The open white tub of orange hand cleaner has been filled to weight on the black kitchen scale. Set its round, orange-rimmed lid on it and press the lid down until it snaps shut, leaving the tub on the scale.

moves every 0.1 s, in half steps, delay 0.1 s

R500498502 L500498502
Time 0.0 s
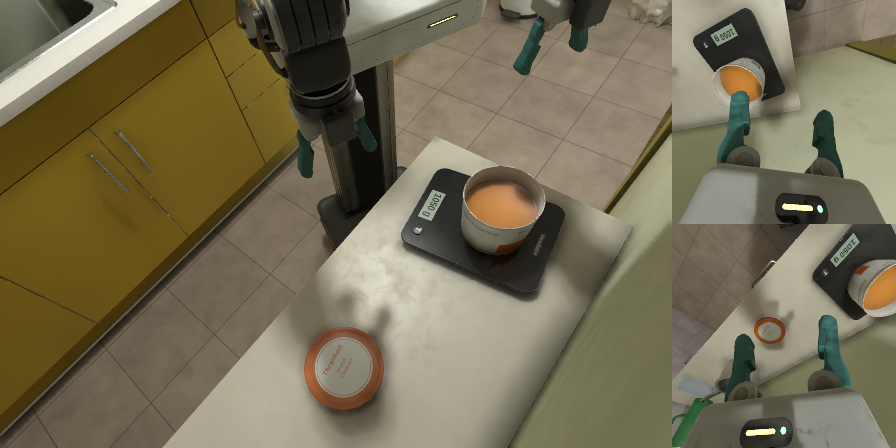C557 R486600337500600500592500539072e466511403 L560600372500600500592500539072e546510440

R500502502 L500502502
R500510502e500512500 L500510502e500512500
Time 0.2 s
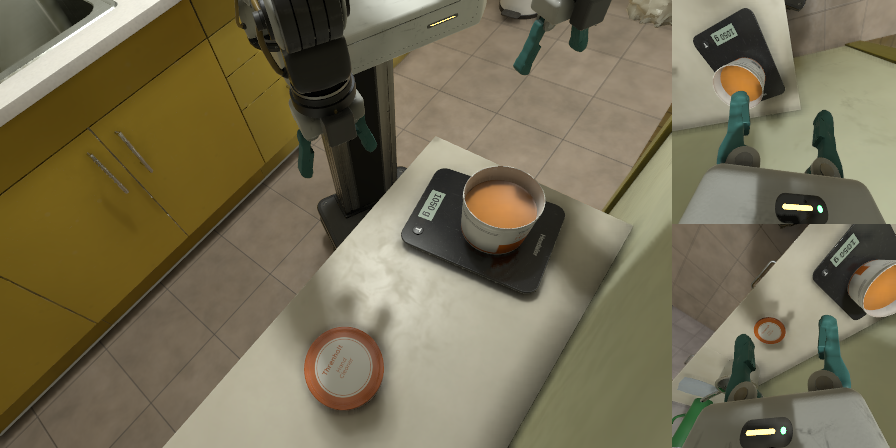C557 R486600337500600500592500539072e466511403 L560600372500600500592500539072e546510440

R498520502e500524500 L498522502e500524500
R498530502e500534502 L499532504e500534502
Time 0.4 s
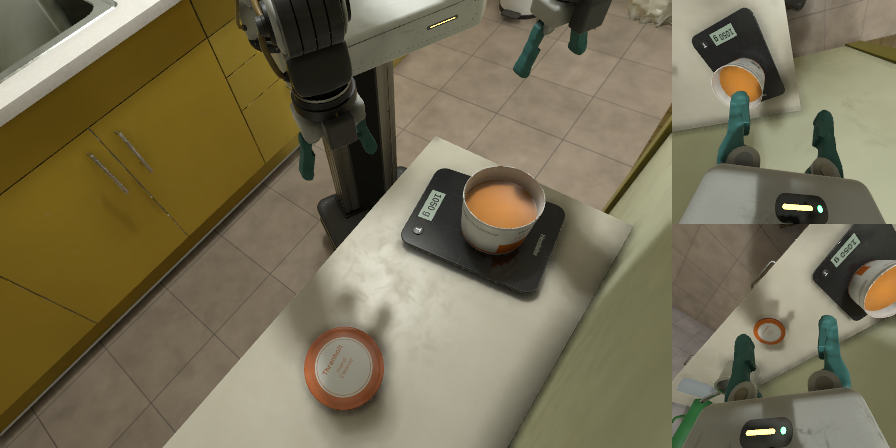C557 R486602337500600501592500539072e467511403 L560602372500600500592500539072e546511440

R500540502e500540498 L500540504e500540500
R500550502e501544496 L500550502e501544496
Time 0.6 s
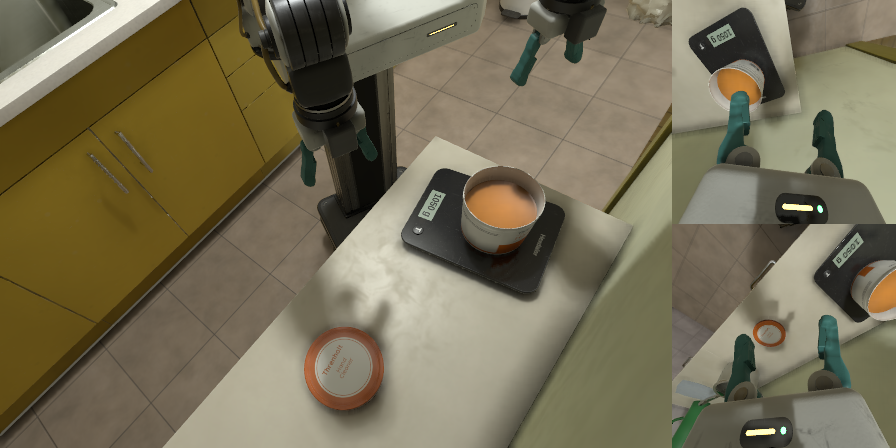C557 R486606337500600500592500539072e467515403 L560606373500600500592500539072e547514440

R500552502e501544496 L500552502e501544494
R500546502e502544498 L500546502e500544498
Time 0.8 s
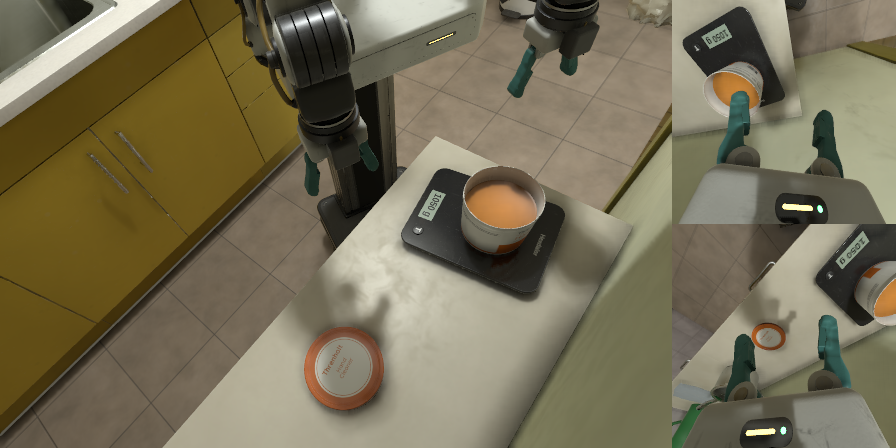C557 R486612337500600500592500539072e467519403 L560612372500600500592500539072e547519439

R498542502e500544500 L498540502e500544500
R499540504e500542500 L498538502e500542500
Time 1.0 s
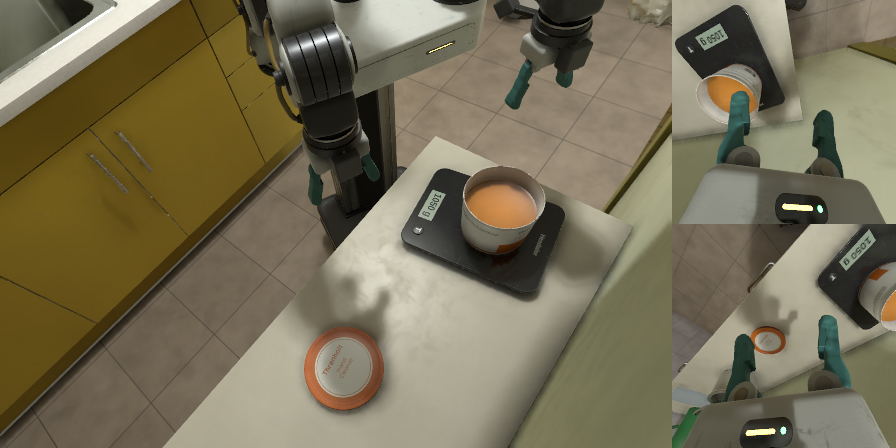C557 R486617337500600500592500539072e467524402 L560617372500600500592500539072e547524439

R499538504e500542500 L500538502e500542500
R500538502e500542500 L500540502e500542500
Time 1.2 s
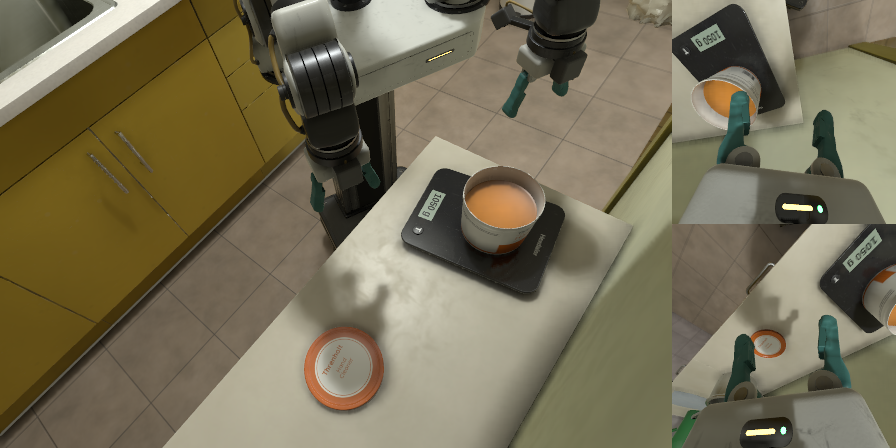C557 R486621337500600500592500539072e467529402 L560621373500600500592500539072e547528439

R500542502e500544498 L500542502e500544500
R500542502e500544498 L500542502e500542500
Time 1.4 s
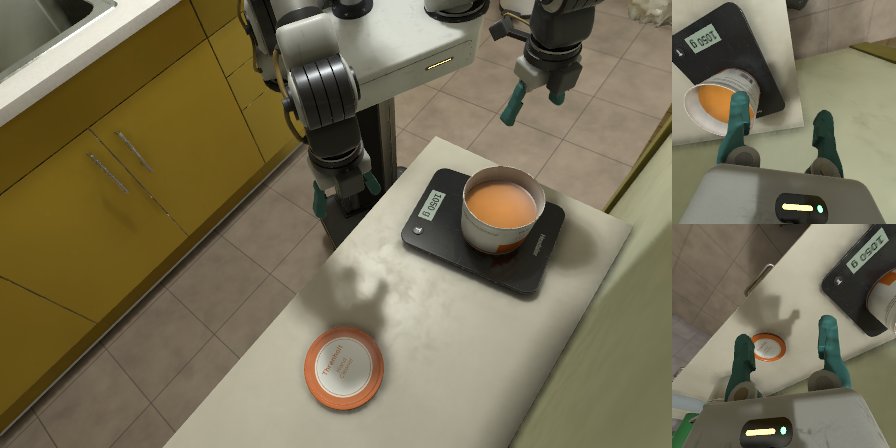C557 R486625337500600500592500539072e467533403 L560625372500600500592500539072e547533439

R500540502e500544500 L498540502e500544500
R500538502e500542502 L498538502e500542500
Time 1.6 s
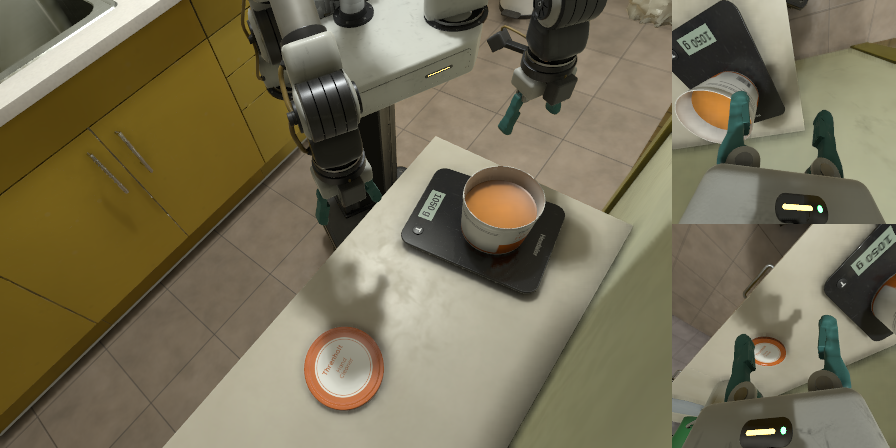C557 R486630337500600501592500539072e467538402 L560630372500600500592500539072e547537439

R498542502e500542500 L500542502e500542498
R498540502e500542500 L500542502e500542498
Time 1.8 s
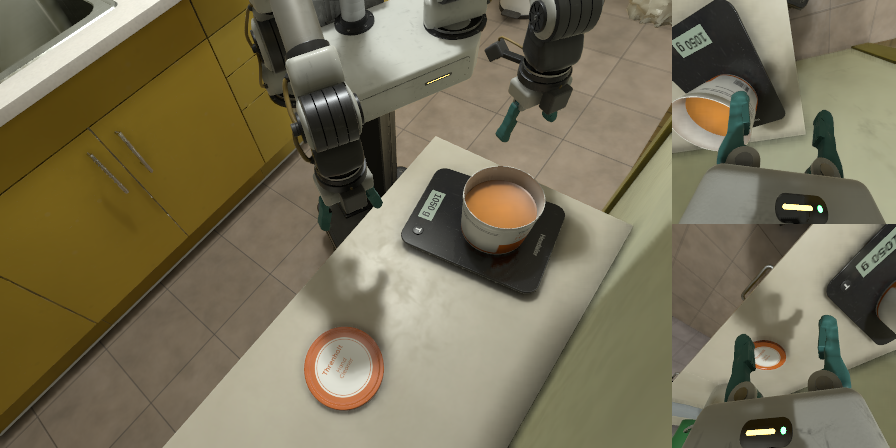C557 R486635337500600500592500539072e467542403 L560634372500600500592500539072e547542439

R500540502e500542500 L500542502e500542500
R500538502e500542500 L500538502e500542502
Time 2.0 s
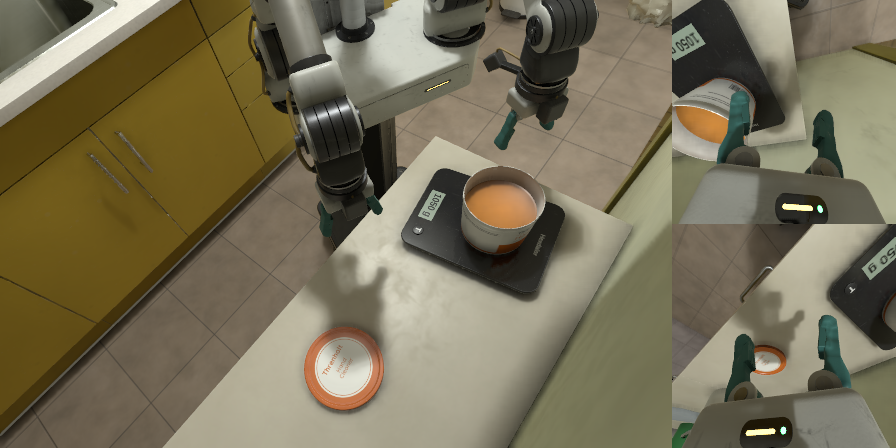C557 R486639337500600500592500539072e467547402 L560639372500600500592500539072e547546439

R500540502e500542500 L498538502e500542500
R500540502e500542500 L498538502e500542500
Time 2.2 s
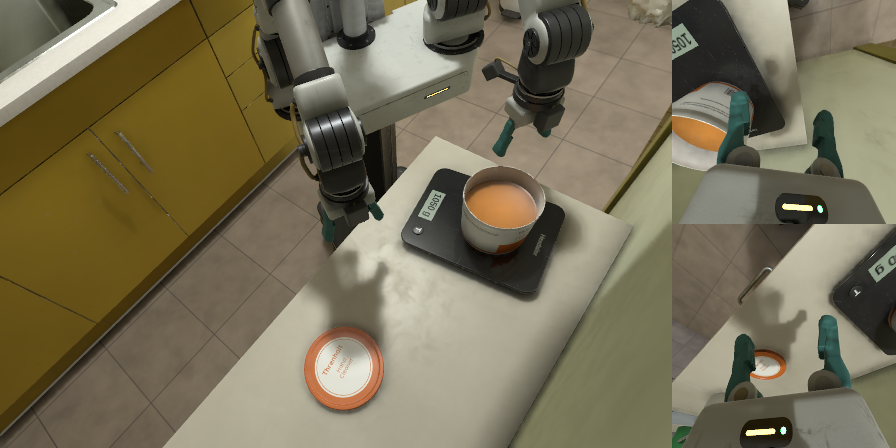C557 R486644337500600501592500539072e467551403 L560643372500600500592500539072e547551439

R500534502e498542502 L500534502e500542502
R498524502e499536506 L500524502e499538506
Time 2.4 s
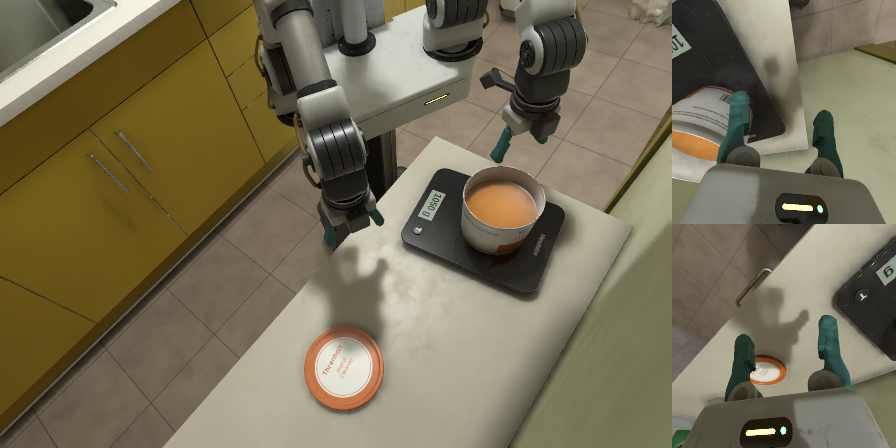C557 R486648337500600501592500539072e467556403 L560648373500600500592500539072e547555439

R498512502e499522504 L500514502e499522504
hold
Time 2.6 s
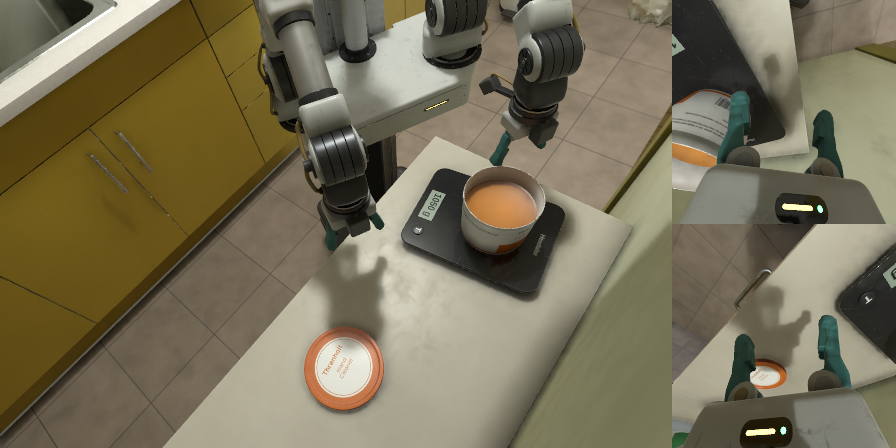C557 R486650337500600501592500539072e466560403 L560650372500600500592500539072e546559440

hold
hold
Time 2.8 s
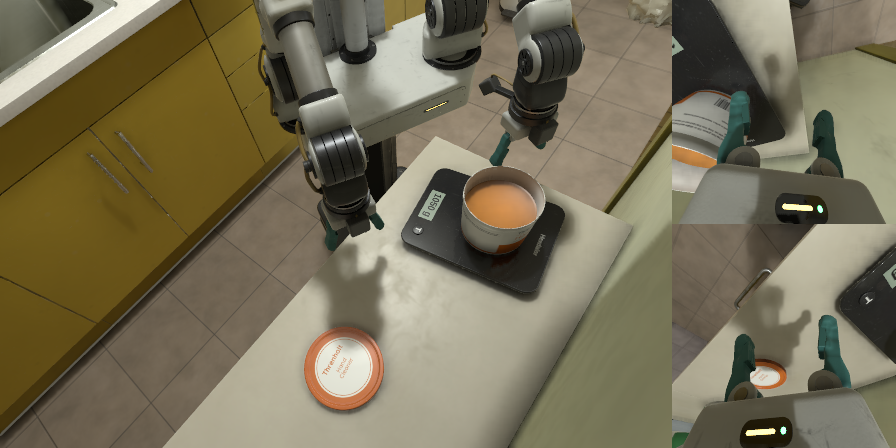C557 R486650337500600500592500539072e466561404 L560650372500600500592500539072e546560440

hold
hold
R497500492498500498470 L480498502500500500460
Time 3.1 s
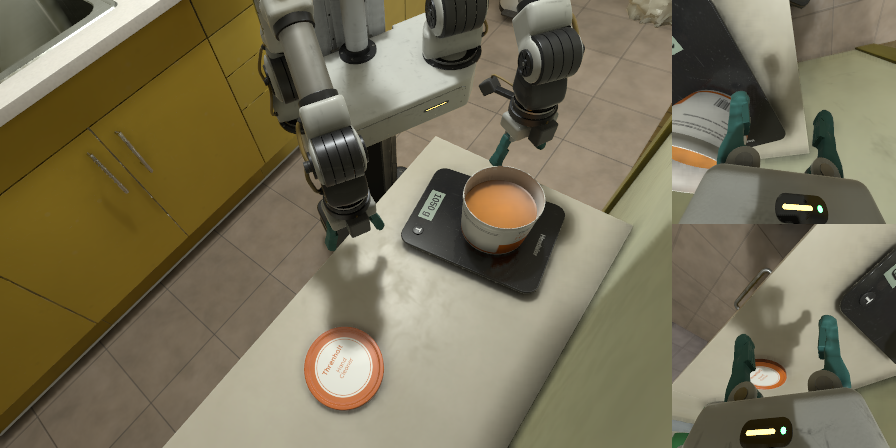C557 R486650337500600501592500539072e466561403 L560650372500600500592500539072e546560440

R494500483498500496500 L458500503498500500460
R488502469495500495500 L432500501498500500460
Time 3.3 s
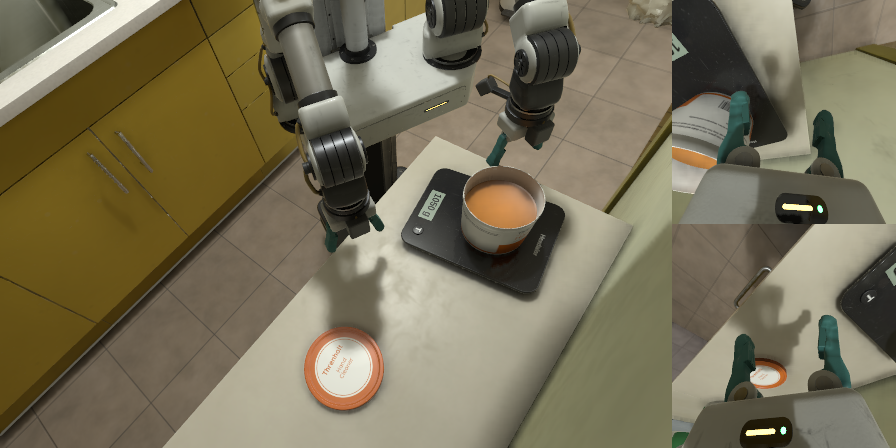C557 R486650336501600500592499538072e466561403 L557650372500600500592500539072e546560440

R485502458493502493500 L410502493496500500500
R481502448491502491500 L397502481494502501500
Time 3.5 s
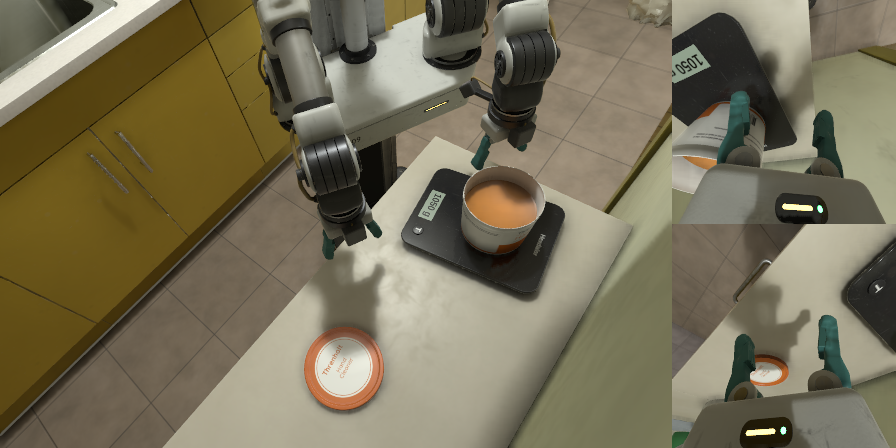C557 R485651332503600498592498539069e467561401 L550650372500600499592500539069e545560441

R479502442491500489500 L393502469492504503467
R478502440491500489500 L400502454490504503500
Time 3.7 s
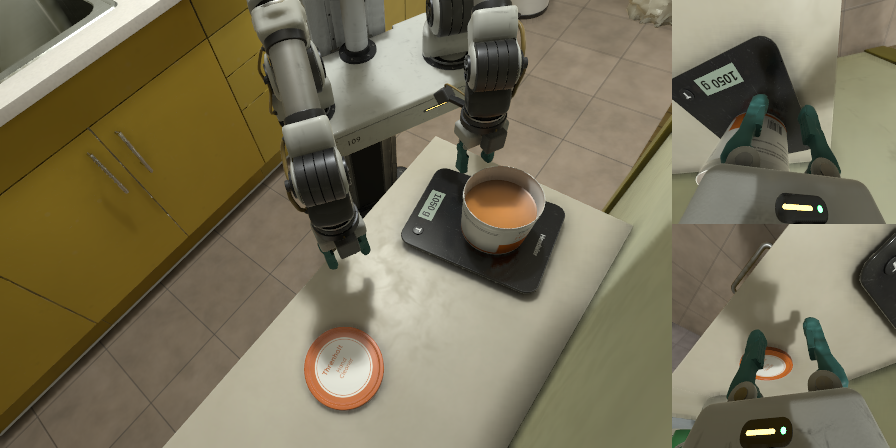C557 R483651326506600495592496538042e467562398 L539651370500600497593501538027e544560440

R478502440491502489500 L404504439486504504500
R480502440491502489500 L414506426484504504500
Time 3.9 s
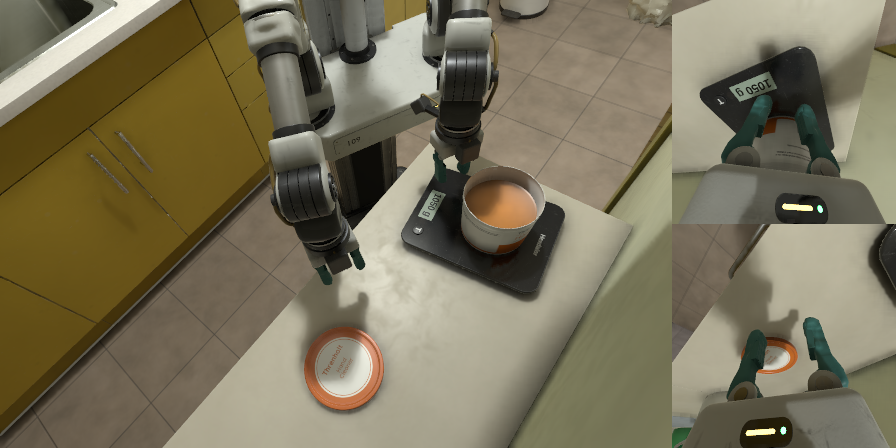C557 R481651320510599492592493538042e466563394 L528651364499600494593503537027e542561437

R481500442491502489500 L423504417482504504500
R481500444491502491500 L432502410480506504500
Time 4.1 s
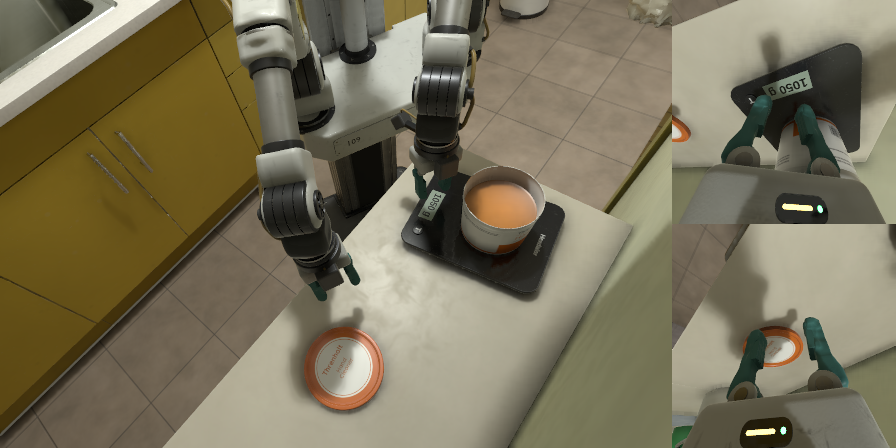C557 R478652313514598489592491537042e466565390 L519652356498599488593506535027e541563431

R479500446491502491500 L437502403478506505500
R481500446491502491500 L445502398476506505500
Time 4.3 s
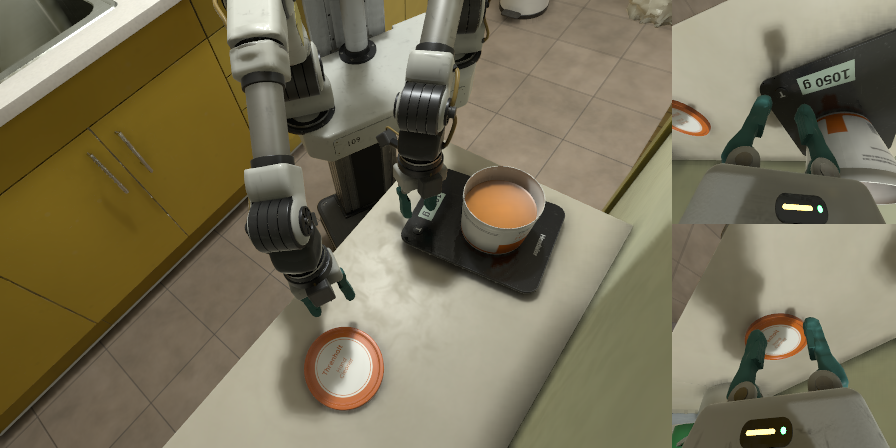C557 R476652307517598487592489537042e465567386 L512652346497598482594509532027e539566424

R481500448491502491500 L453500397474506505500
R482500450491500491500 L461500394472506505500
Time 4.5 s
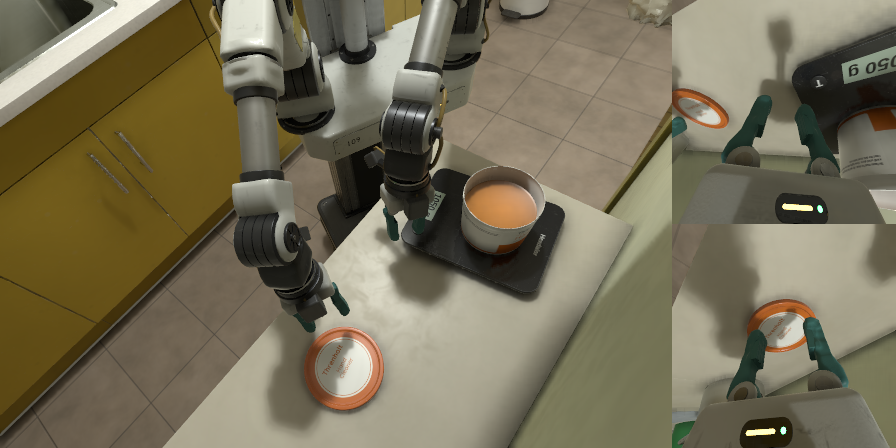C557 R474652301521597484592487537042e464569383 L506653335495597475595513530027e536570417

R482498454491500491500 L464498392470508506500
R484500454493502491500 L470498387470508506500
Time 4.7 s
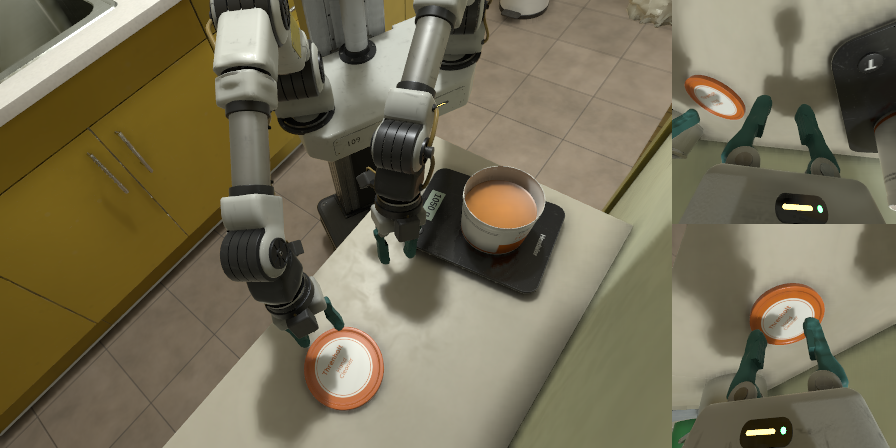C557 R472652295524595481591485537042e462572379 L502653324492594466595517526027e534574412

R484502454493502491500 L474500388470508506500
R484508456493502491500 L476504392470508506500
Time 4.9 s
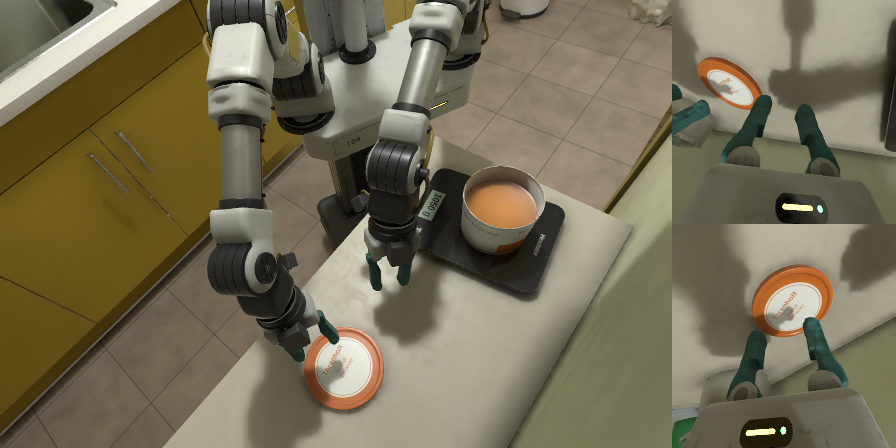C557 R470653290527594479591482537042e461574376 L499653313489590458595521522027e532580406

R485512460493500493500 L477510400472506505500
R488518469493500495500 L482516418476506505500
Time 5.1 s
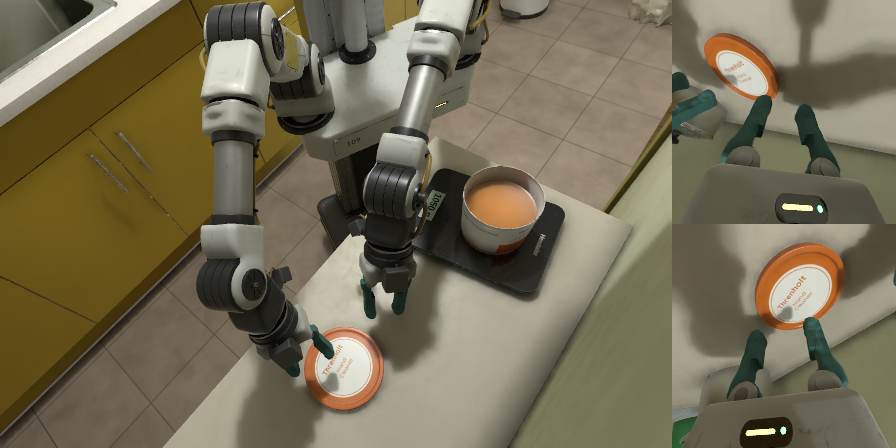C557 R468654285530593477591480537042e459577373 L496654301486585450595525517027e531587400

R491522477494500497500 L488522437480504502500
R496524486496502497500 L495524462486502502500
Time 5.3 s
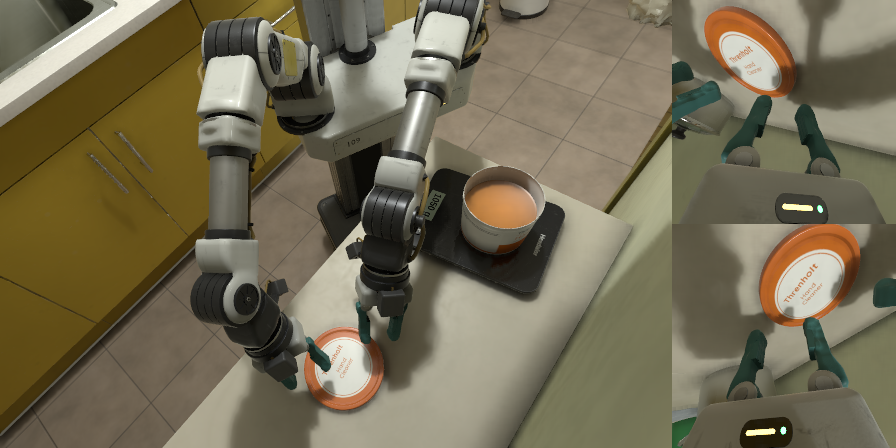C557 R467657282531592475590480538042e458580370 L493656293484582444595528513027e529595395

R500522496 L500522482492502501500
R500512502 L503512494
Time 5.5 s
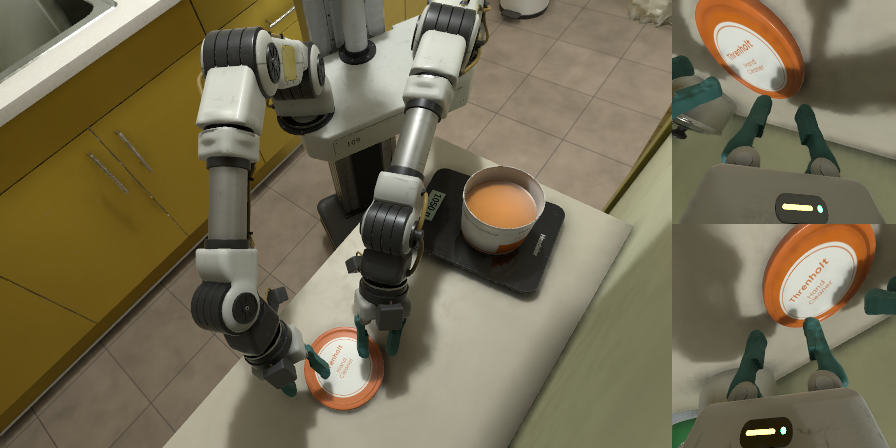C557 R467659280532591474590479537042e457582368 L493659290483579442595528512027e528600393

hold
hold
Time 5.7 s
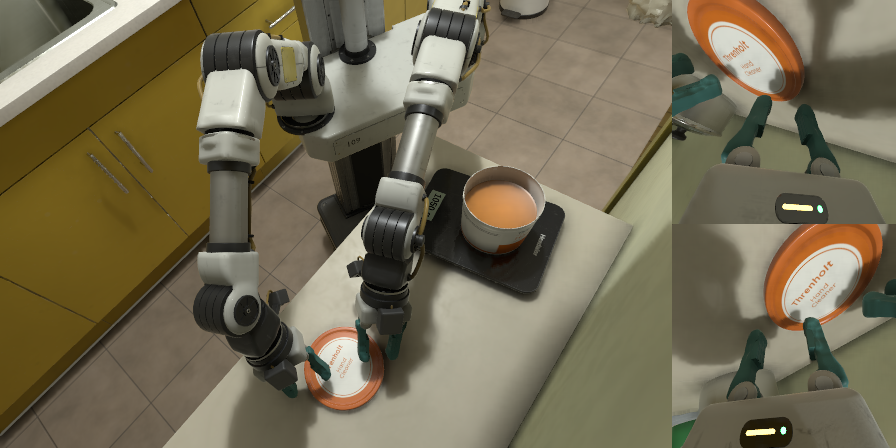C557 R467661280532591474590479537042e456583367 L493660289483579441595529511027e528602392

hold
R500498502
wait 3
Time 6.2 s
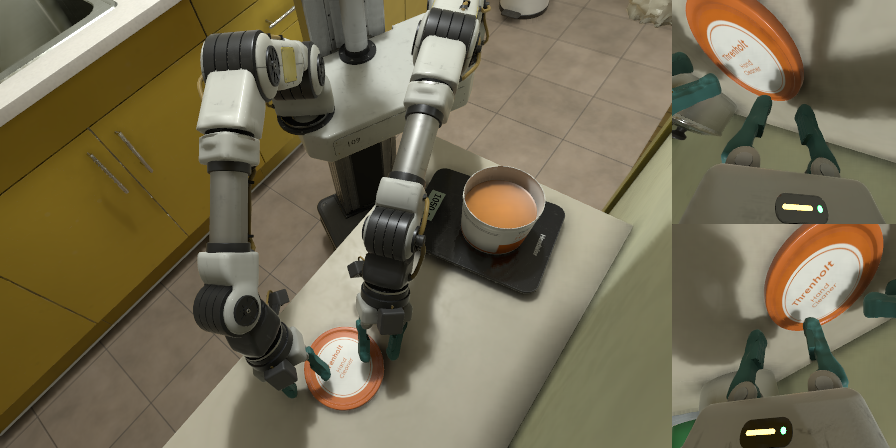C557 R466661280532591473590479537042e456583367 L493660289483579441595529511027e528602392

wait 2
R503496506 L501496506
hold
L503494506
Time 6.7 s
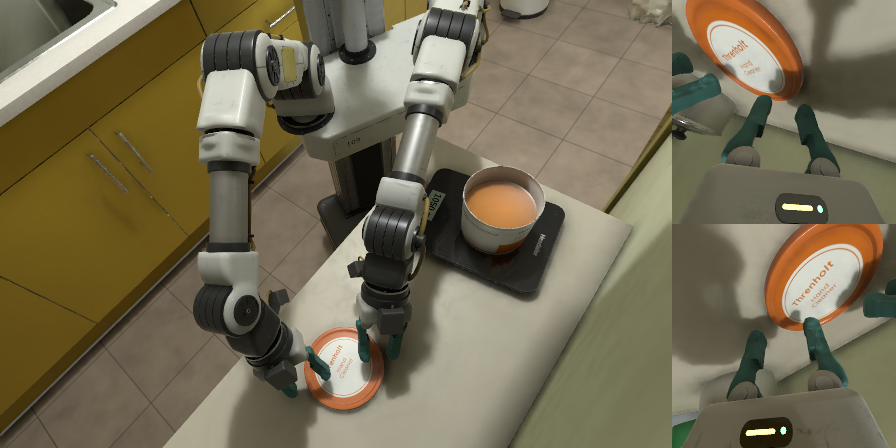C557 R467661281532591473590479537042e456583367 L493660289483579441595529511027e528602392

R500496502 L502496504
hold
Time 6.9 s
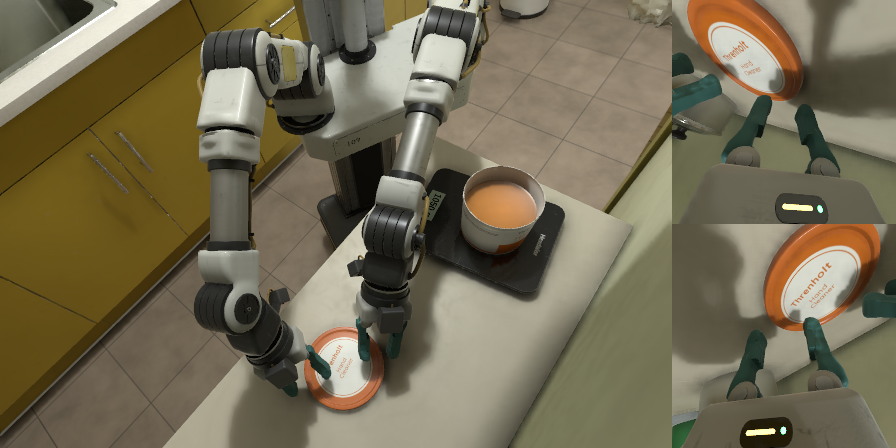C557 R467660281532591473590479537042e456583368 L493660289483579441595529511027e528601393

R500498504 L500500504
R503508508 L501506508
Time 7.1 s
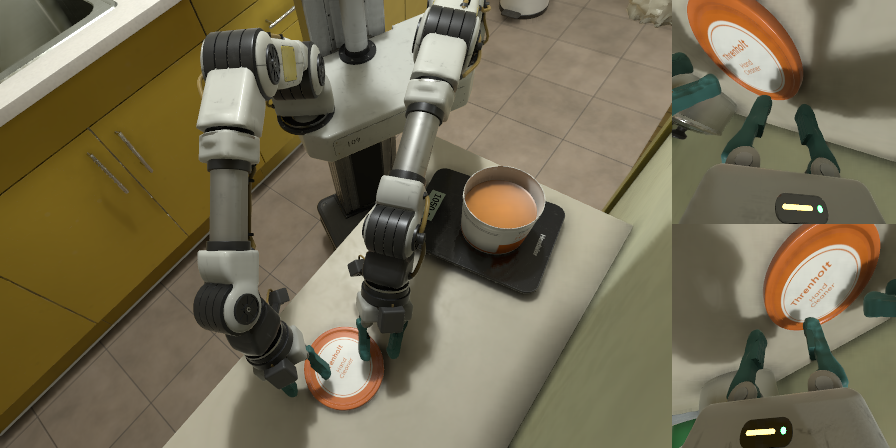C557 R467660281532591473590479537042e456583368 L493660289483579441595529511027e528601393

R505516511 L503516510
R505522509 L503522510
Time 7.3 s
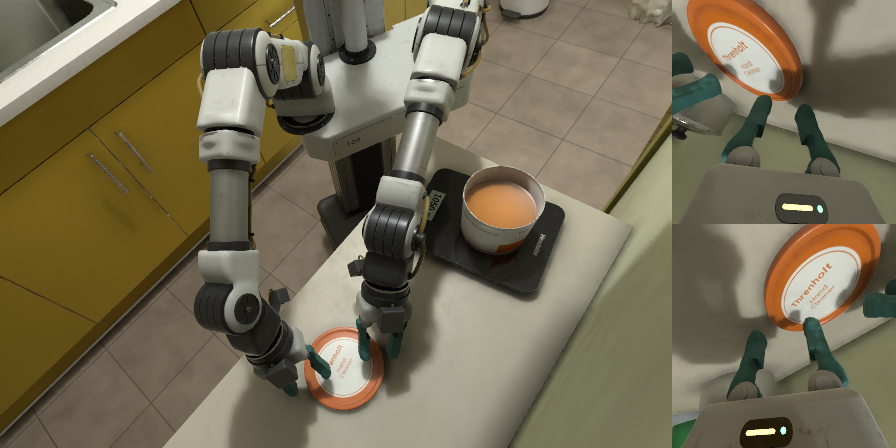C557 R467661281532591473590479537042e456583368 L493661290483579441595529511027e528601393

R505522505 L501524506
R506516503 L496518502
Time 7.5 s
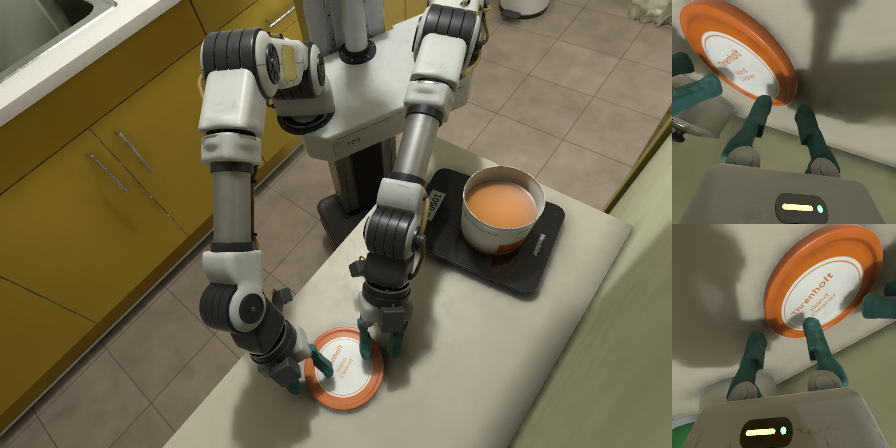C557 R467664282532591473590479537042e456583367 L493663290483579441595529511027e528601393

R509510505 L492510499
R511504507 L490504499
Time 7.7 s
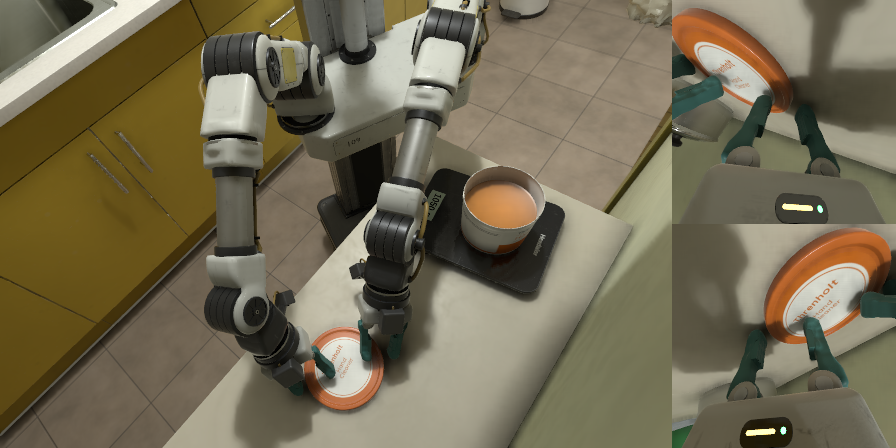C557 R468666282532591474590479537042e456584367 L493665290483579441595528511027e528602392

R511502507 L490504499
R509502505 L490504499
